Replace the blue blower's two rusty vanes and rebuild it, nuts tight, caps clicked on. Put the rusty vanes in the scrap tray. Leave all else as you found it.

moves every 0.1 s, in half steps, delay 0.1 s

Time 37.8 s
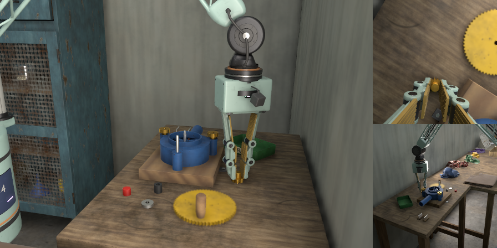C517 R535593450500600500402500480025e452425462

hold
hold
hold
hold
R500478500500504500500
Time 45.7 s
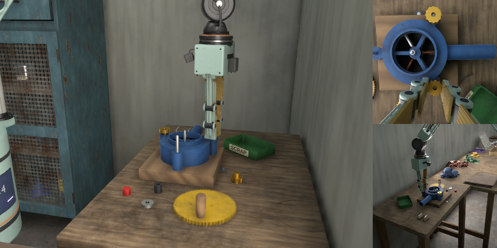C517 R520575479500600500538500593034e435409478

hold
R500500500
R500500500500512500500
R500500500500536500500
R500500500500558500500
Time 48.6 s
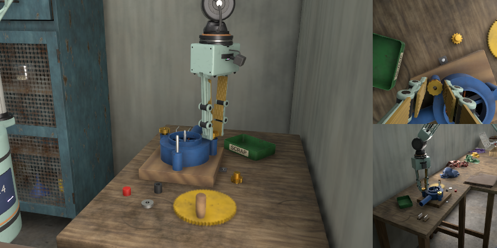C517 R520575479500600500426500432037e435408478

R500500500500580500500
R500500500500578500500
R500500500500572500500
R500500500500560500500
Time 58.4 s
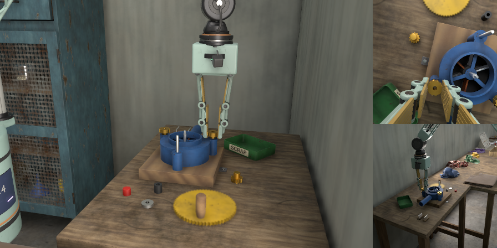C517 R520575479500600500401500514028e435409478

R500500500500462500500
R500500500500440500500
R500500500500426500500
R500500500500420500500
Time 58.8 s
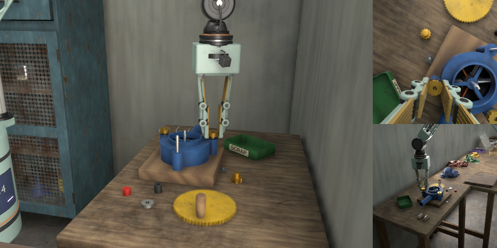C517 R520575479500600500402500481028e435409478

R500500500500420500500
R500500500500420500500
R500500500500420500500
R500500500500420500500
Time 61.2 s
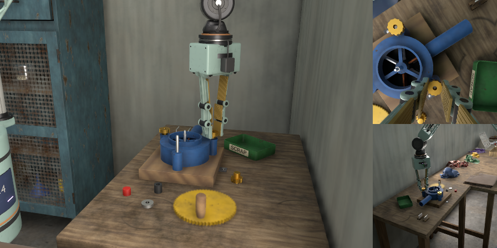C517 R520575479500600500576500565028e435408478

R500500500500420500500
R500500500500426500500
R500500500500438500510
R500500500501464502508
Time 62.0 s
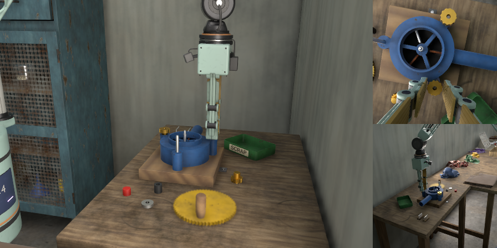C517 R520575479500600500518500598036e435408478

R500500500500526500500
R500500500500554500500
R500500500500570500500
R500500500500578500500
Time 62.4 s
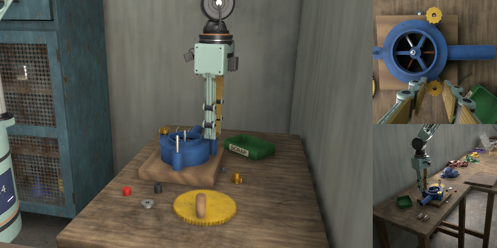C517 R520575479500600500543500590036e435408478

R500500500500580500500
R500500500500580500500
R500500500500580500500
R500500500500580500500
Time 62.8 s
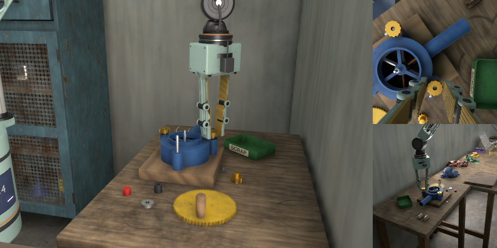C517 R520575479500600500587500550036e435408478

R500500500500580500500
R500500500500580500500
R500500500500580500500
R500500500500580500500
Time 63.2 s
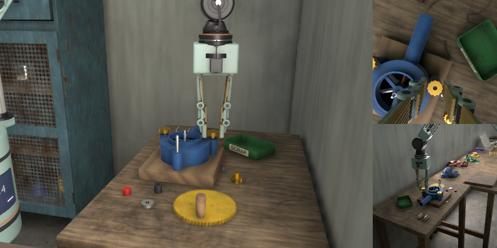C517 R520575479500600500600500491036e435408478

R500500500500580500500
R500500500500582500500
R500500500500580500500
R500500500500580500500
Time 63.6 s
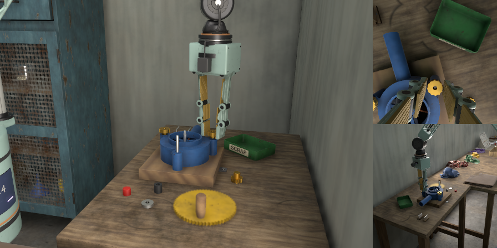C517 R520575479501600500576500435036e435408478

R500500500501580502500
R500500500501580502500
R502500499500580500500
R500500500500580500500
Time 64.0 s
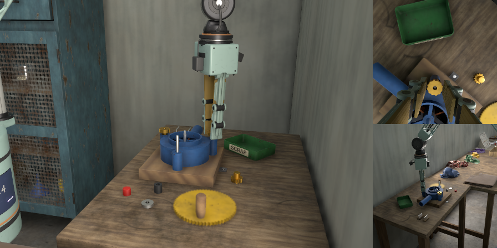C517 R520575479500600500525500403036e435408478

R500500500500580500500
R500500500500580500500
R500500500500580500500
R500500500500580500500
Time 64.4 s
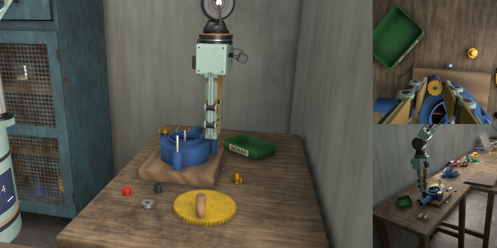C517 R520575479500600500465500406036e435408478

R500500500500580500500
R500500500500580500500
R500500500500580500500
R500500500500580500500
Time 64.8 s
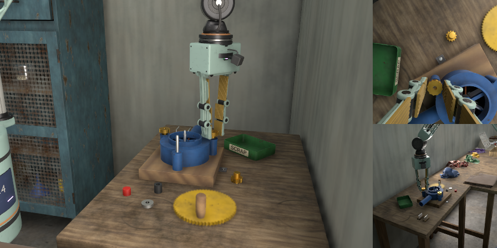C517 R520575479500600500418500443036e435408478

R500500500500582500500
R500500500500578500500
R500500500500568500500
R500500500500548500464
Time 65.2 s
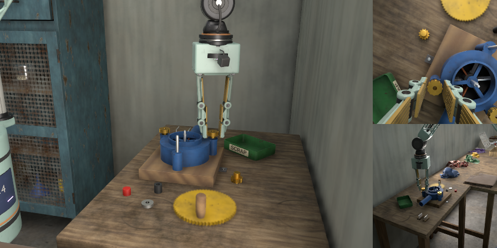C517 R520575479500600500400500499036e435408478

R500500500500522500500
hold
hold
hold
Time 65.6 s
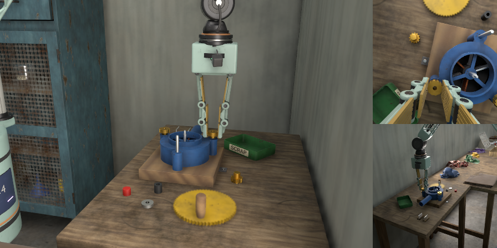C517 R520575479500600500401500515028e435408478

hold
R500500500500486500500
R500500500500462500500
R500500500500440500500
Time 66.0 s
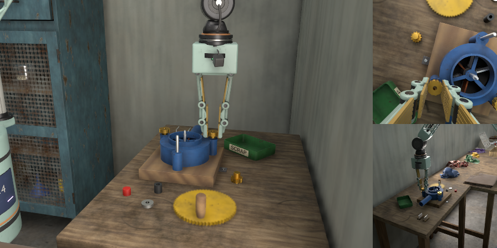C517 R520575479500600500400500507028e435408478

R500500500500426500500
R500500500500420500500
R500500500500420500500
R500500500500420500500
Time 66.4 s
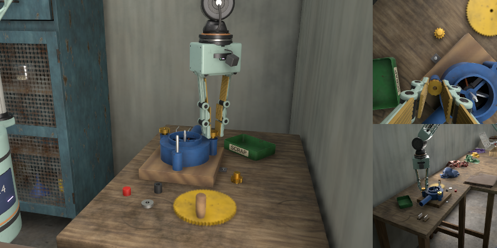C517 R520575479500600500412500453028e435408478

R500500500500420500500
R500500500500420500500
R500500500500420500500
R500500500500418500500
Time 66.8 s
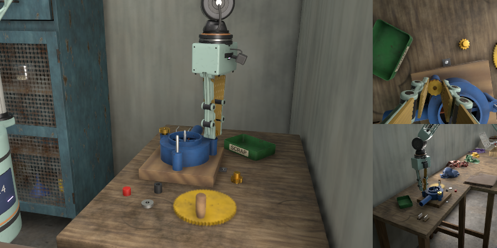C517 R520575479500600500455500411028e435408478

R500500500500418500500
R500500500500420500500
R500500500500420500500
R500500500500420500500
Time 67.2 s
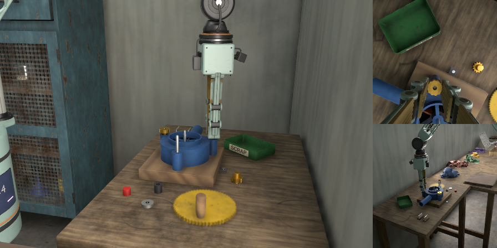C517 R520575479500600500515500401028e435408478

R500500500500420500500
R500500500500420500500
R500500500500420500500
R500500500500420500500
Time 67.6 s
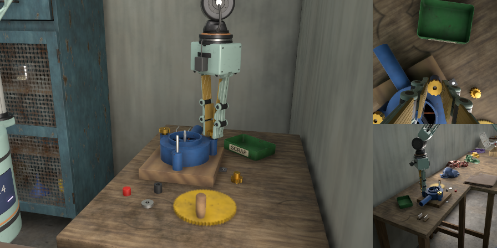C517 R520575479500600500569500427028e435408478

R500500500500420500500
R500500500500420500500
R500500500500420500500
R500500500500420500500
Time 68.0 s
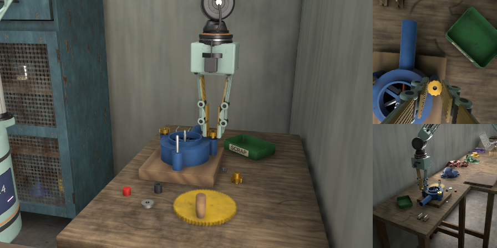C517 R520575479500600500598500479028e435408478

R500500500500418500500
R500500500500418500500
R500500500500420500500
R500500500500420500500
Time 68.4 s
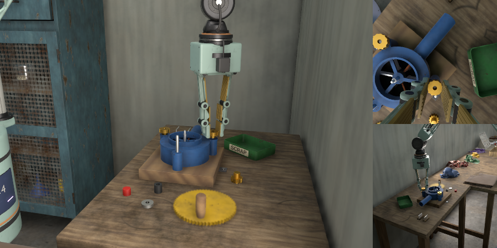C517 R520575479500600500592500540028e435408478

R500500500500420500500
R500500500500420500500
R500500500500422500500
R500500500500428500500
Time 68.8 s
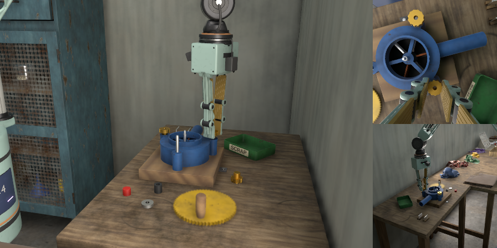C517 R520575479500600500553500585028e435408478

R500498500500438500500
R500494500500462500500
R500492500
R500494500
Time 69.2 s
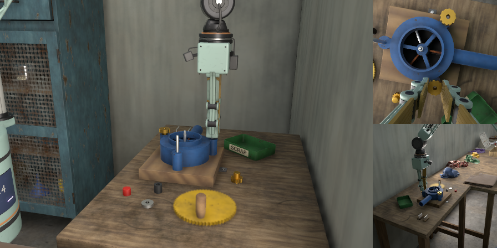C517 R520574479500600500518500598028e435408478

hold
hold
R500484500500508500500
R501470497500518500500
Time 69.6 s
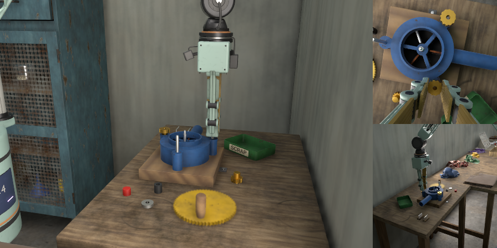C517 R520573479500600500519500598028e434408478

R510470492500542500500
R523484488500568500500
R529498486501578502500
R529504484500580500500
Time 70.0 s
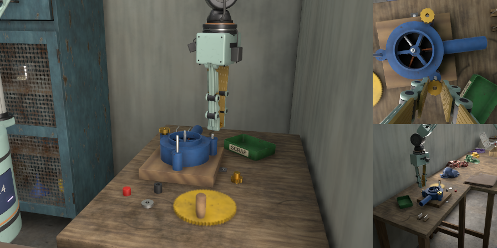C517 R523568477500600500554500584028e433407478

R529510484499580498500
R527514485499580498500
R527516485499578498500
R525516488499578498500
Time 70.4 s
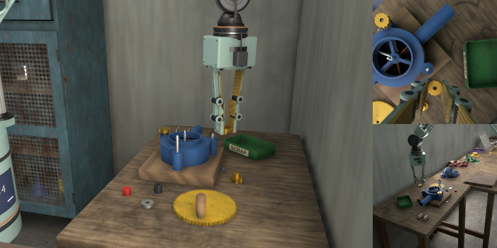C517 R529571474499600500592500538028e438411476

R525518488497580499500
R525522486498580501500
R523522486499580498500
R521524487499580498500
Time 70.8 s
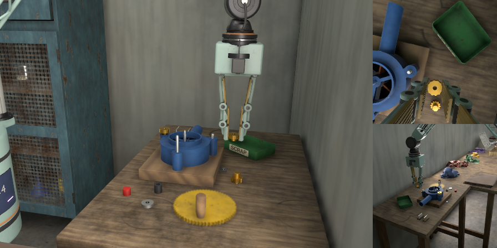C517 R534575471499600500598501479028e443415474

R522522489499580498500
R522524491499580498500
R518526492499580498500
R516528491499580498500
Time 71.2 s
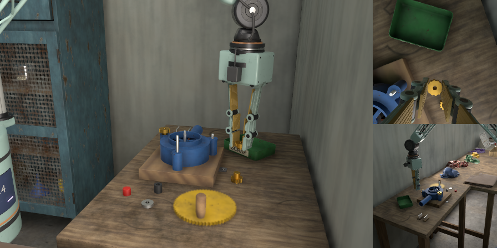C517 R539580468499600500568501427028e448420473

R514528491499578498500
R515532493500580500500
R511530494500580500500
R509530495499580498500
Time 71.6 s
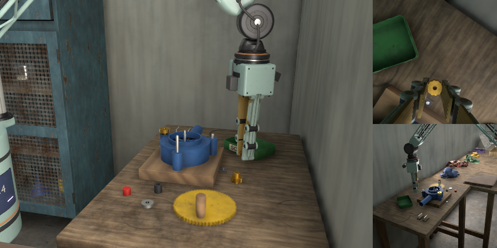C517 R542587467499600500514500401028e453424471

R505532496499576498500
R503532497499570498500
R502526499500546500500
R500520500500518500500
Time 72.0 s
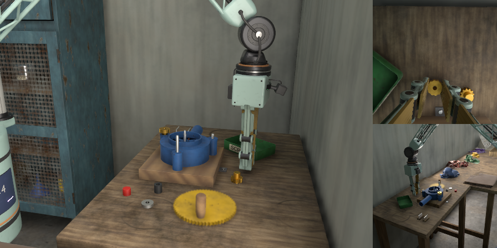C517 R543594466500600500461500408028e457428471

hold
hold
R500502500
hold
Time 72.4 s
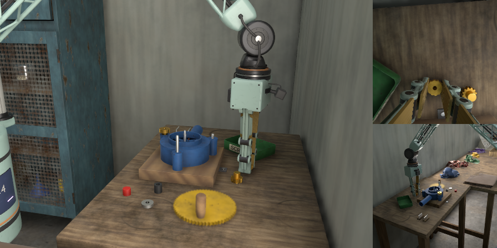C517 R543595466500600500458500409028e458430471

R500502500500500500510
R500502500500500500509
hold
hold
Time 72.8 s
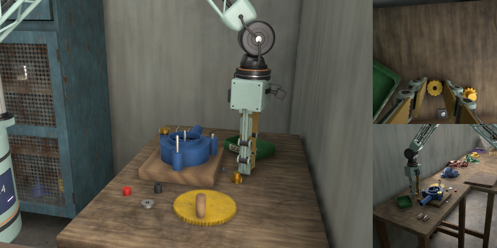C517 R543596466500600500457500409038e458430471

hold
hold
R500478500500504500500
R498454501500512500500
R487434504499536498500
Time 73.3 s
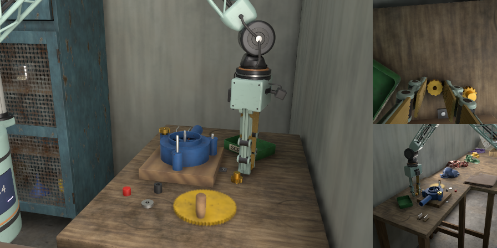C517 R543594466500600500457500410037e457429471

R474430511500562500500
R459430516500574500500
R447438519501576502500
R436446523501578502500
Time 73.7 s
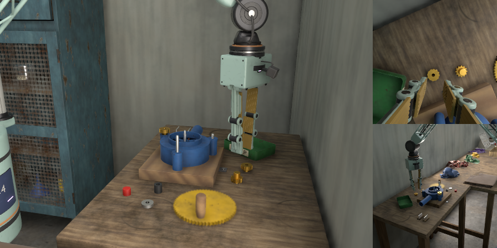C517 R538580468501600500425501434037e447419472

R432452524501578502500
R429458527501576504500
R426464526501576504500
R423470527501576504500
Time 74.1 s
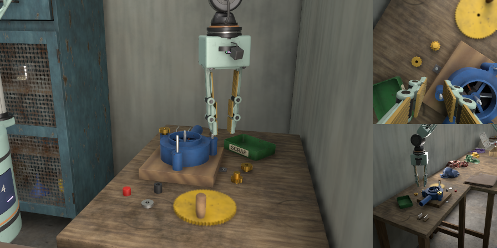C517 R524569473502600500401502486037e433407475

R421474528501576504500
R421480530501578504500
R419486529501578504500
R419494529501576504500
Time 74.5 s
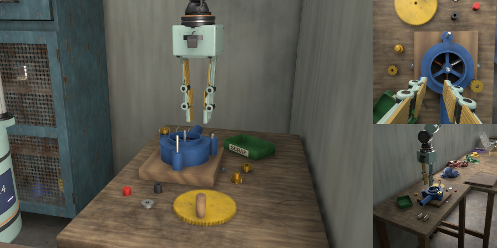C517 R507563479502600499410502544037e419398479

R419502529503576503500
R426518526503574503500
R436532523501570504500
R461548515501552504500
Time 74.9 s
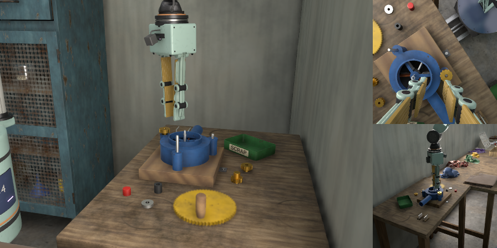C517 R490564485502600500448501586037e409392481

R483552506501534504500
R496544501501516504500
R498530501501504502463
R500514500
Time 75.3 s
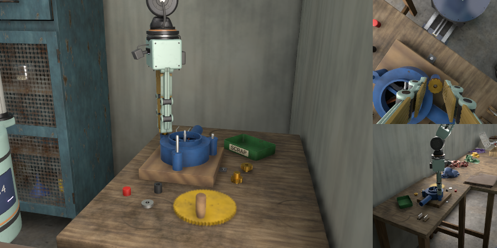C517 R484574487500600499475501597037e414395483

hold
hold
hold
hold
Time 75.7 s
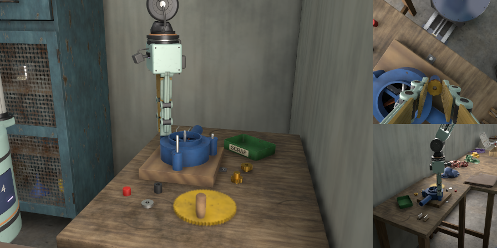C517 R484576487500600500475501597029e415396483

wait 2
R500500500500474500500
R502500499500446500500
R502500499500430500500
R502500499500424500500
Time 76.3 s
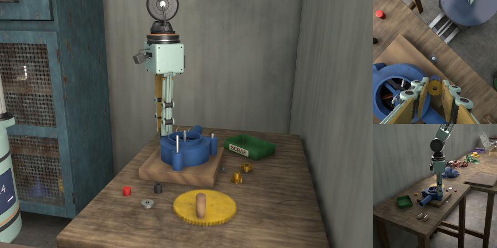C517 R484576487500600500456500590028e415396483

R500500500500420500500
R500500500500418500500
R500500500501418502500
R500500500501420502500
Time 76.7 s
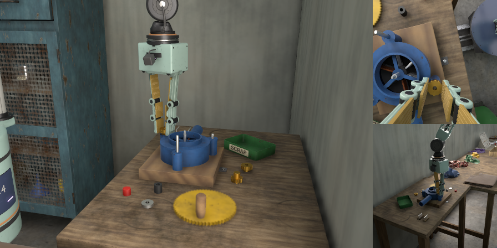C517 R484576487500600500413501550028e415395483

R500500500500420500500
R500500500500418500500
R500500500500418500500
R500500500500418500500
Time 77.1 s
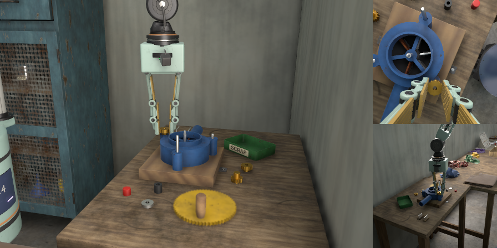C517 R484576487500600500400500491028e415395483

R500500500500420500500
R500500500500420500500
R500500500500418500500
R500500500500418500500
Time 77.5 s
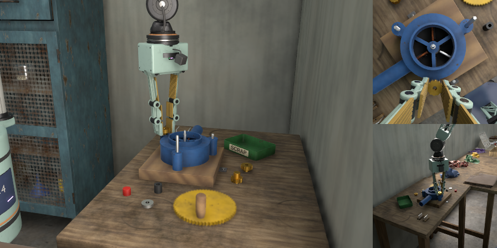C517 R484576487500600500424500435028e415395483

R500500500500420500500
R500500500500420500500
R500500500500418500500
R500500500500418500500
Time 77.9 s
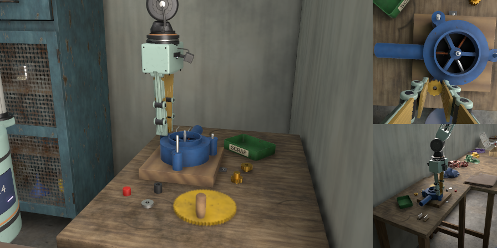C517 R484575487500600500476500403028e415395483

R499500498500418500500
R499500498500420500500
R499500498500420500500
R500500500500418500500
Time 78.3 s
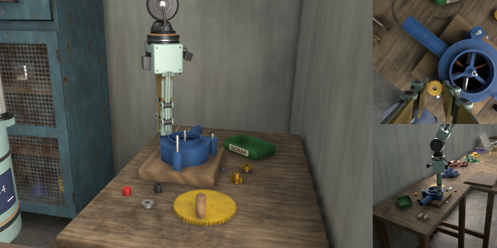C517 R484575487500600500536500407028e415396482

R499498498500418500500
R499498498500418500500
R499498498500420500500
R499498498500420500500
